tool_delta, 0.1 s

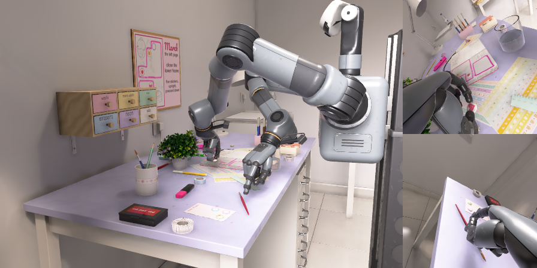R 166 339 979, -7 100 -5, -79 -9 -61, 0, tips 35 77 95, 30 110 121, 6 40 65, -13 38 59. L 38 318 1229, 0 100 0, -25 0 -97, 6, tips 17 -30 108, 25 -60 109, 6 -44 73, -13 -40 65. Base. Camera 376, 0 17 98, 100 2 0

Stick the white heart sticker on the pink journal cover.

R500500500500500500500t500500500i500499500m500500500r500500500 L509451500500500498498t500498500i500501500m500500500r500500500 B500500500
